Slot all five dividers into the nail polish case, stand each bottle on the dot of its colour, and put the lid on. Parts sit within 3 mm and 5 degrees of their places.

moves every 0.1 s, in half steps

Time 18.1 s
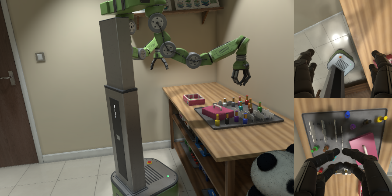C516 R642588599500600500400500493006t518486645i518508644m482509644r482491644e568545602 L523579771500600500595500469126t518574647i518426647m482426647r482574647e479538711

Rt500509497i500491496m500490495r500511495
R497498501t500499501i500504502m500503502r500496502 L497498501
R496496500i500509503m500508503r500492503
L496498500
hold
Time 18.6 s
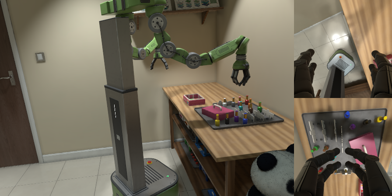C516 R642587599500600500400500493011t518486646i518513646m482513646r482487646e568545602 L523579771500600500595500469126t518574647i518426647m482426647r482574647e479538712

hold
hold
R497502501 L498502499
R497512501e500502500 L498514499e502512504
R497522501e500506500 L498522499e502518504
R497520501e500510500 L498520499e502516504
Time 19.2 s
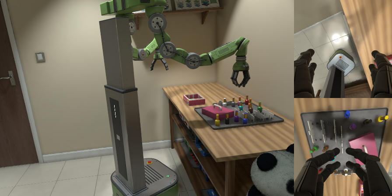C516 R642590599500600500400500493013t518486647i518514646m482514646r482486646e567546602 L523581771500600500595500469126t518574647i518426647m482426647r482574647e479540711

R497512501e503510499 L498512499e502512504
R498506499e503510499 L497508501e502510504
R497508498e503512499 L497510501e502512504
R498510499e503512499 L497512498e502512504
R497510501e503510499 L497510498e502512504
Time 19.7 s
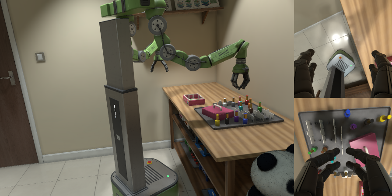C516 R642594599500600500400500493013t518486647i518514646m482514646r482486646e567549602 L523585771500600500595500469126t518574647i518426647m482426647r482574647e479544711

R497510501e503510499 L498510499e502510504
R498510499e503510499 L497510501e502510504
R498510499e503510499 L497512501e502510504
R498506499e503510499 L497508501e502510504
R496510500e502512501 L498512499e502512504
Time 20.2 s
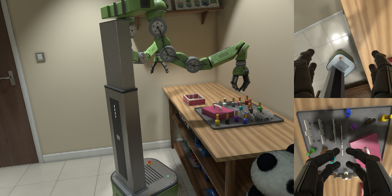C516 R642597599500600500400500493013t518486647i518514646m482514646r482486646e567552602 L523588771500600500595500469126t518574647i518426647m482426647r482574647e479546712

R497510501e503512499 L498510499e502510504
R497510501e503510499 L498510499e502510504
R498510499e503510499 L497510498e502512504
R497512498e503512499 L497512498e502512504
R497512501e503512499 L498514499e502512504
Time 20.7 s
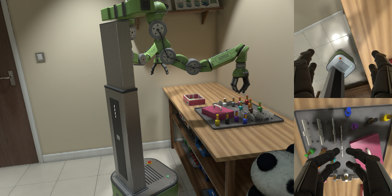C516 R642600599500600500400500493013t518486647i518514646m482514646r482486646e567556602 L523591771500600500595500469126t518574647i518426647m482426647r482574647e479550711

R497508501e504510500 L497510501e502510504
R497508501e503510499 L497510501e502510504
R498510499e503510499 L497512501e502512504
R498508499e503510499 L498510499e502510504
R498508499e503510499 L498508499e502510504
